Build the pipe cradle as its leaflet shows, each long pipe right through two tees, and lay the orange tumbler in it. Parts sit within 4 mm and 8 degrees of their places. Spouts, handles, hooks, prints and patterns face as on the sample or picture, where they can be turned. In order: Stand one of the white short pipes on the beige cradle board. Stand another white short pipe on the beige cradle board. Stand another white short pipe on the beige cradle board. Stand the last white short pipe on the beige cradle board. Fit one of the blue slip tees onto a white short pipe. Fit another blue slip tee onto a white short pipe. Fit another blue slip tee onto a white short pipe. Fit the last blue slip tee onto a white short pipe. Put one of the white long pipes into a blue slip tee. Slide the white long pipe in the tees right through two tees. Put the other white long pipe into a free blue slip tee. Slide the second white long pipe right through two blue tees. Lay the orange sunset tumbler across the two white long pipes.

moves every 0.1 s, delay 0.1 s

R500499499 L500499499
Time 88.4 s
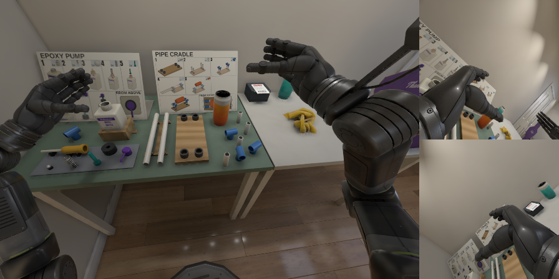C545 R528521335413500550549485586096t515488623i521606624m504606625r487607622l472604602e605588288 L424543332592484535538532413096t515512623i521394624m504394625r487393622l472396602e413616247 E488535

L500496499500500501500
L500491499500499502500
L500485498501499505500
L500480498502498508500
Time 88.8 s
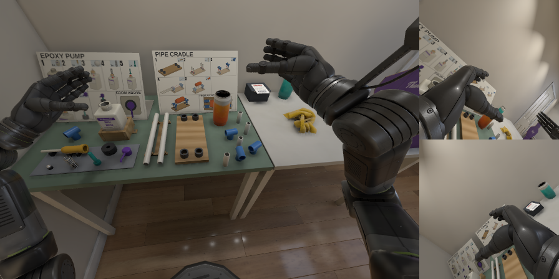C545 R528521335413500550549485586096t515488623i521606624m504606625r487607622l472604602e605588288 L424540332593487536538533414096t515512623i521394624m504394625r487393622l472396602e411615248 E488535

L500477498502498512500
L500478499502497515500
L499481499503497516500
L500485499503497516500
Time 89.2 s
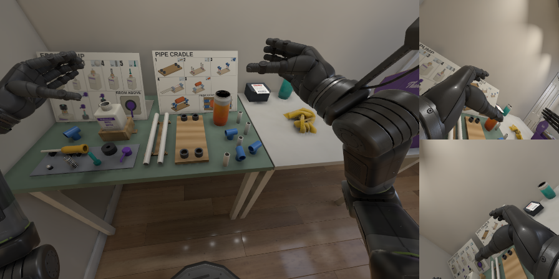C545 R528521335413500550549485586096t515488623i521606624m504606625r487607622l472604602e605588288 L424533332592501538534541416096t515512623i521394624m504394625r487393622l472396602e405609251 E488535

L500489498502497515500
L501492498502498513500
L501495498502499509500
L500496499501499506500
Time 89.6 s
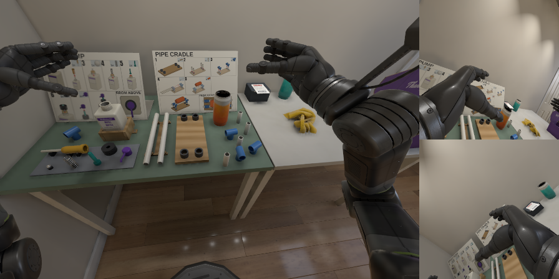C545 R528521335413500550549485586096t515488623i521606624m504606625r487607622l472604602e605588288 L424530332589518542528550418096t515512623i521394624m504394625r487393622l472396602e398601253 E488535

L500498499
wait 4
L500498498
hold
L501498498
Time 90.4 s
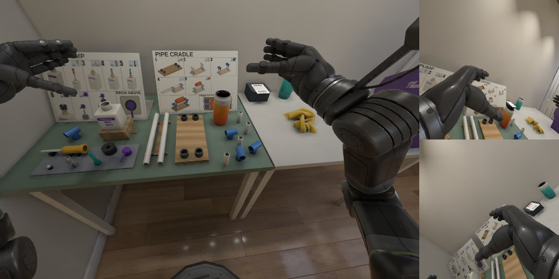C545 R528521335413500550549485586096t515488623i521606624m504606625r487607622l472604602e605588288 L424530332588521542527551418096t515512623i521394624m504394625r487393622l472396602e397600253 E488535

hold
hold
hold
R500498498 L500498499
R500495498e495500501 L500494498501500500500e500496499
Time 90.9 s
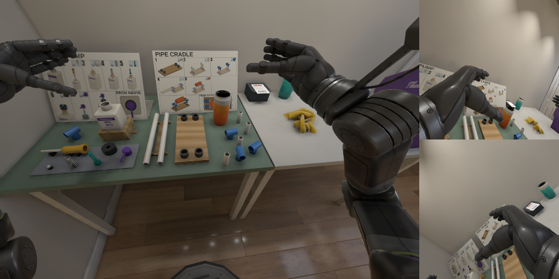C545 R528521335413500550549485586096t515488623i521606624m504606625r487607622l472604602e605588288 L425530332588521542527551418096t515512623i521394624m504394625r487393622l472396602e397600253 E488535

R500489497501500500500e489499501 L500489497e498489496
R501483497e486496499 L500483497e498481493
R501478497e486490497 L500478497e498475492
R501474498e485485497 L500473497e499471493
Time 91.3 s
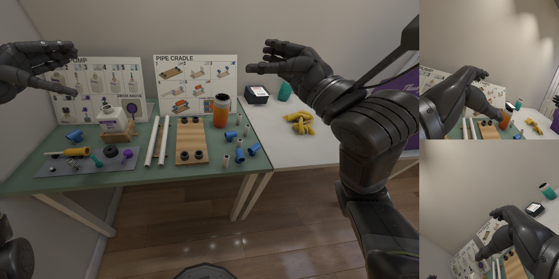C544 R528520336413500549549484586096t515488623i521606624m504606625r487607622l472604602e599590291 L424529334588520542527552419096t515512623i521394624m504394625r487393622l472396602e395599253 E488535

R500471498e485481499 L500471498e498468494
R500472499e486481498 L500472499e499469495
R500475499e490482495 L500475500e501472495
R500477500e492483493 L501477500e502474494
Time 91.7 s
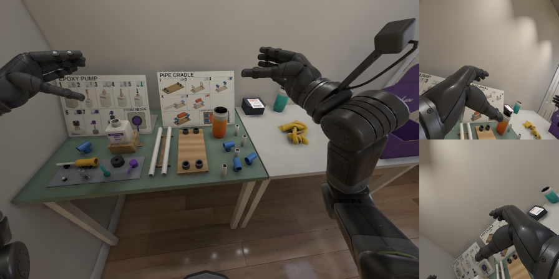C542 R526521342413500549549484586096t515488623i521606624m504606625r487607622l472604602e594594296 L423530339588520542527552419096t515512623i521394624m504394625r487393622l472396602e394599257 E488535

R500477499e492482493 L501477499e502474494
R500475499e491481495 L500475499e501473495
R500474499e491480496 L500475499e501472496
R501477500e493481495 L500477500e502474496
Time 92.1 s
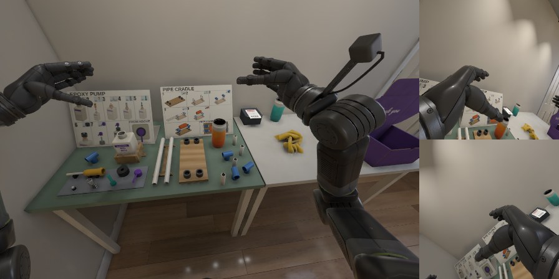C539 R525522347413500549549484586096t515488623i521606624m504606625r487607622l472604602e588597299 L421531345588520542527552419096t515512623i521394624m504394625r487393622l472396602e393598260 E488535

R501478500e493482495 L500478500e502475496
R500477499e493481496 L501477499e501475497
R500476499e492480497 L501476499e501474497
R500477500e492481496 L500477499e501475497
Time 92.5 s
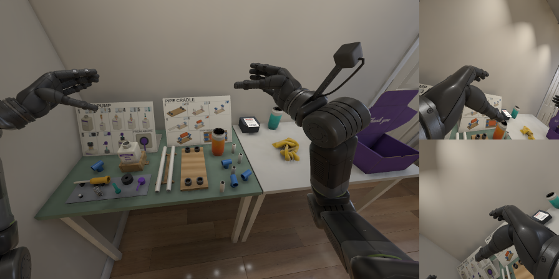C537 R524524352413500549549484586096t515488623i521606624m504606625r487607622l472604602e585600301 L421533349588520543527552419096t515512623i521394624m504394625r487393622l472396602e393598262 E488535

R501477500e493481496 L500478500e501475497
R501477499e492481497 L500478500e500475497
R500478499e492482498 L500478499e500476498
R500479499e492482498 L500478499e500477498
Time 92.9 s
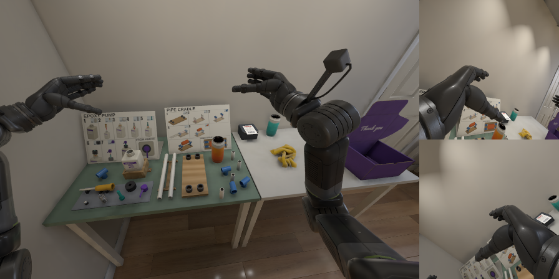C536 R524525355413500549549484586096t515488623i521606624m504606625r487607622l472604602e581602303 L420534352588520542527552419096t515512623i521394624m504394625r487393622l472396602e393598264 E488535

R500479499e492483498 L501479499e500478498
R501479499e490482499 L501478499e500477498
R501480500e489484498 L500480499e500479498
R500484499e489488495 L500484499e501481496
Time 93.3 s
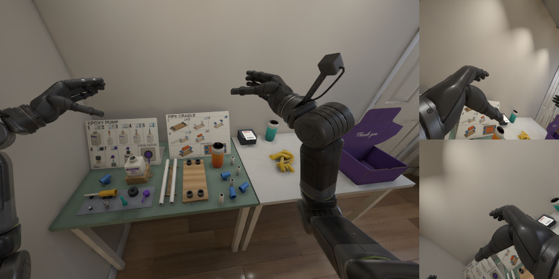C535 R523526356413500549549484586096t515488623i521606624m504606625r487607622l472604602e578604304 L420535353588520543527552419096t515512623i521394624m504394625r487393622l472396602e393599265 E488535

R500490499e489493496 L500490499e501488497
Re491498498 Le500494498
R501499499499500500500
hold
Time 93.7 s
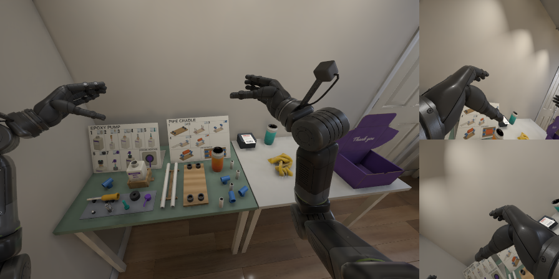C535 R523528357413500549549485586096t515488623i521606624m504606625r487607622l472604602e574608303 L419537354588520543527552419096t515512623i521394624m504394625r487393622l472396602e393600264 E488535

hold
hold
hold
B503498497
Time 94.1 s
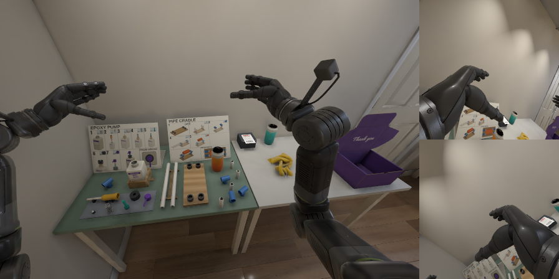C535 R523528357413500549548485586096t515488623i521606624m504606625r487607622l472604602e574607303 L419537354588520543527552419096t515512623i521394624m504394625r487393622l472396602e393600264 E488535

B510492489
B520485478
B529478467
B537471458
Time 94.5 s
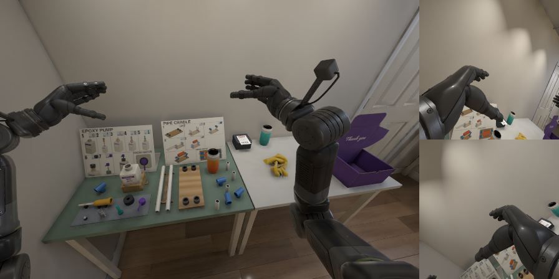C535 R524527357413500549549485586096t515488623i521606624m504606625r487607622l472604602e575608305 L420536354588520543528552419096t515512623i521394624m504394625r487393622l472396602e394600266 E488535

L504501506 B543465451
B547462446
B550459442
B552458440
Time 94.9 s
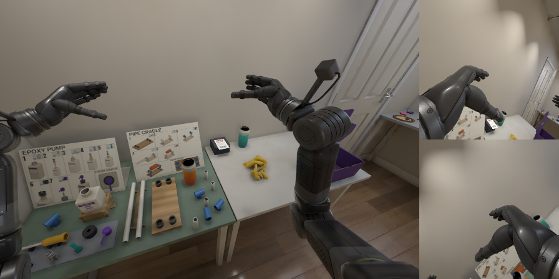C535 R523528357413501549549485586096t515488623i521606624m504606625r487607622l472604602e574607303 L420537354588520543527552419096t515512623i521394624m504394625r487393622l472396602e393600264 E488535

B552457439
B550459441
B547462445
B543466451
